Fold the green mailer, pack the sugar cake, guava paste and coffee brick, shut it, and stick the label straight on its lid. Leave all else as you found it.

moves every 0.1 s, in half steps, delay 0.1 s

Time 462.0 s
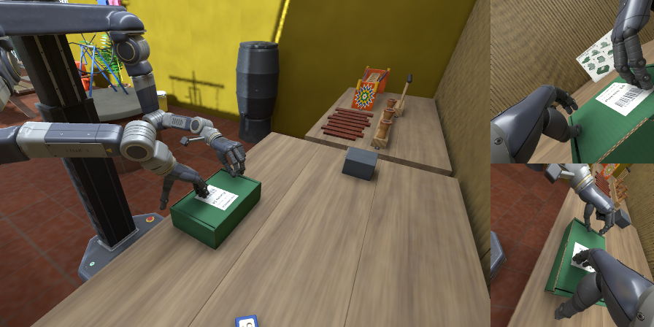C532 R453613383490599489569515571096t515488623i521606624m507607626r488607621l472604602e368553347 L491612416541579454447562558036t512485626i524434625m506434625r490460566l478461560e398605502

R466446468m498500499e471470477 L488452536507504505500t498515499
R452450451m498499499e454472473 L481446562508508506500t502491500
R443456443e442480473 L473452581513512510500t504477500
R441458440m499500500e440484477 L473456590514512511500t504477500
R441458440e441486481 L475458590514512511500t503485499
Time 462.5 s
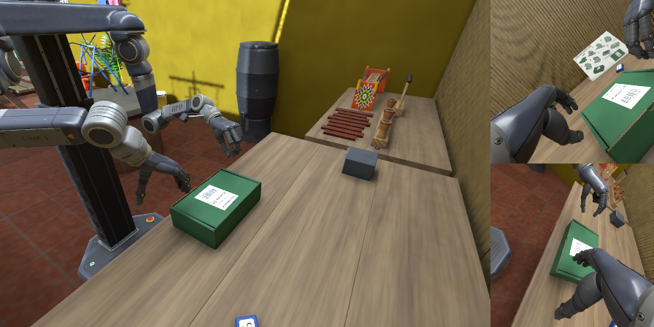C532 R442600371490599489569515571096t515488623i521606624m505606625r488607621l472604602e358548341 L486601431533585458448553567034t513483625i524434625m506434625r490460566l478461560e396605503

R442458442e440484484 L475462583514512511500
R442458442e443484487 L479468572513512510500
R447460445e451482491 L489480543
R456468456 L496494514
R474482475
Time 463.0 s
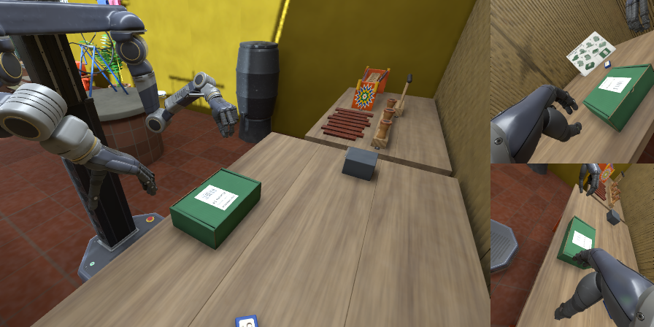C532 R425588354490599489569515571096t515488623i521606624m504607625r488607621l472604602e339543336 L481593448523590464451543576024t515473624i524434625m506434625r490460566l478461560e400605505

hold
R498500501
hold
hold
hold
L497498503
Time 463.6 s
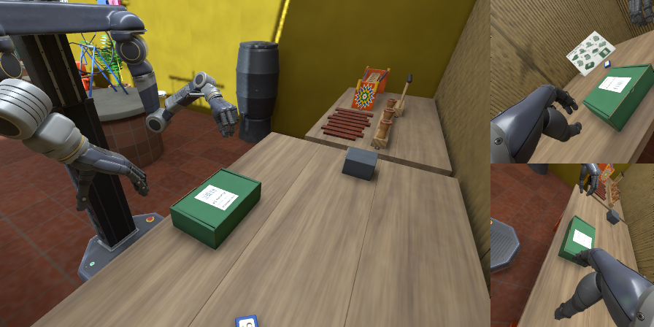C532 R424588353489599489569515571096t515488623i521606624m504607625r488607621l472604602e338542336 L481593448523591464451542576024t515473624i524434625m506434625r490460566l478461560e400605505

L495498504
hold
hold
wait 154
Lt500508500i500492500m500491500
Lt500517500i500483500m500483500
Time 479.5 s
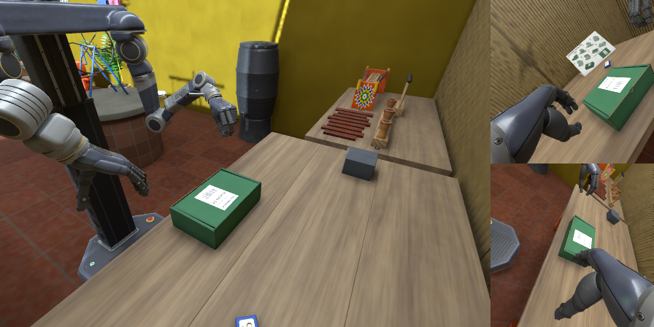C532 R424588353489599489569515571096t515488623i521606624m504607625r488607621l472604602e338542336 L480593448523591464451542576025t515473624i524433625m506434625r490460566l478461560e400605505

Lt500523500i500477500m500477500
Lt500526500i500475500m500475500
Lt500524498i499480499m500477499
Lm500485500
Li500493499m500493500
